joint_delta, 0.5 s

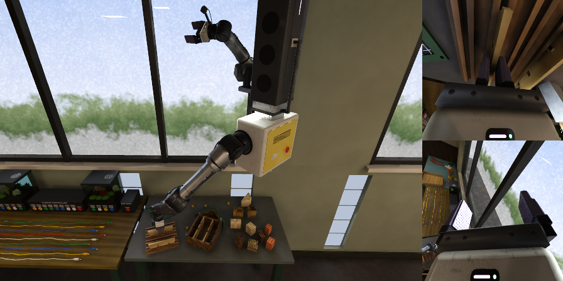R joints 142 -8 -60 60 56 -75 17, 400 175 1212, 90 44 -1, 36 -72 59, 94. L joints 21 45 -56 53 65 -48 -111, 391 497 52, 0 0 -100, -91 41 0, 15. Torso joints 702. Base. Camera -566 891 1189, 67 -59 -44, -66 -75 0

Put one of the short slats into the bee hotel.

L502493501486502504492485
